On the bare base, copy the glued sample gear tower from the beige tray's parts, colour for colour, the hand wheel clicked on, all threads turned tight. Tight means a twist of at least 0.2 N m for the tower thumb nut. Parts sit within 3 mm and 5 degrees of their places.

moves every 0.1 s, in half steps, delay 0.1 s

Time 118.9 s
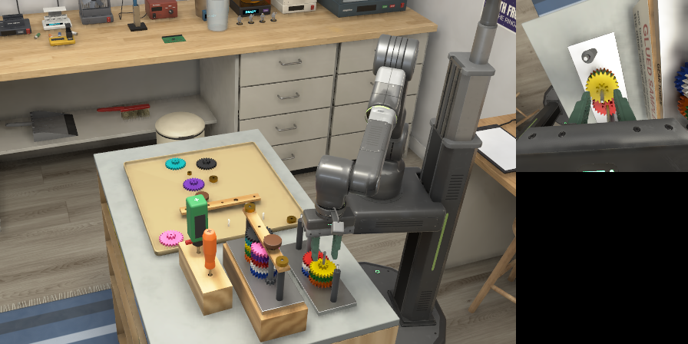C533 R548745539500600500402500482036e581652613

R473448543500496500500
R461466567500496500500
R450484582502494500500
R444496585502494500500
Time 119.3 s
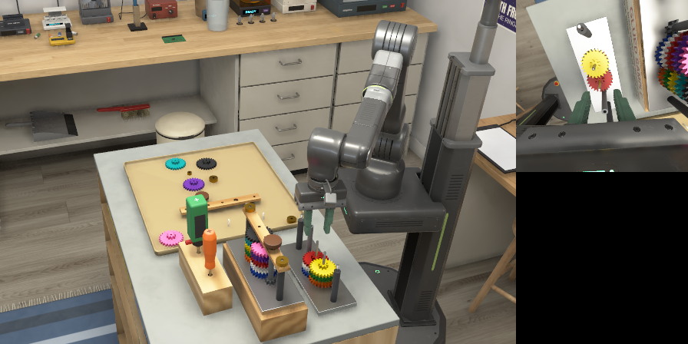C533 R542735550500600500402500479036e581647622

R442506586500494500500
R442510584500494500500
R440512582502494500500
R437516581502494500500
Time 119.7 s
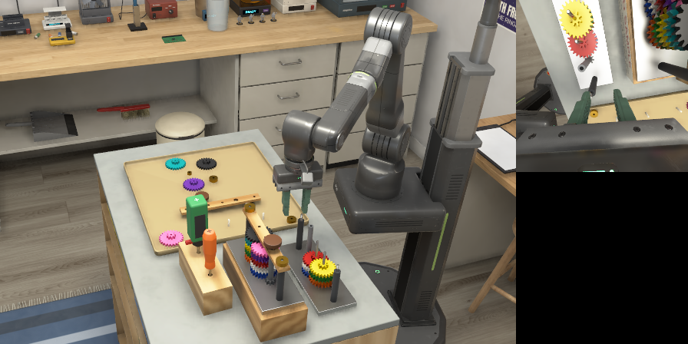C533 R529735569500600500403500474036e578643632

R435520581500494500500
R435520579500494500500
R434522578500494500500
R434524576502494501500
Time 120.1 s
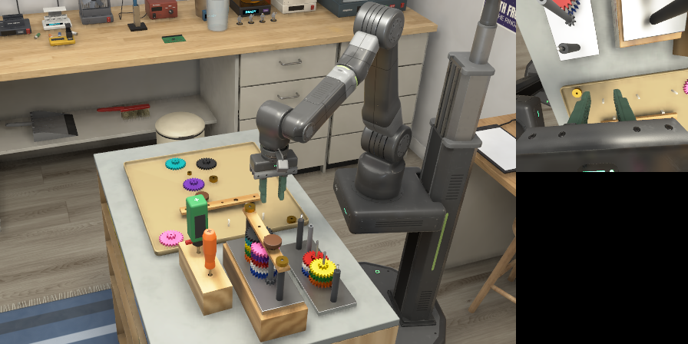C533 R515739587501600499405500470036e573642638

R432524576502494501500
R431524574500494500500
R431526574500494500500
R429526573500494502500
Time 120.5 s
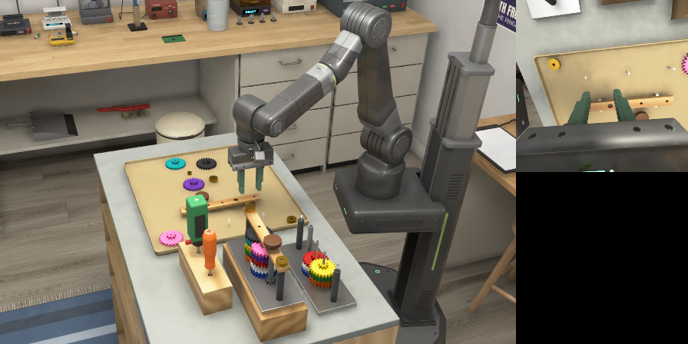C533 R501744604501600500406501465036e566643641

R426526569500494502500
R426528569502494500500
R426530569502494500500
R426530567500494502500
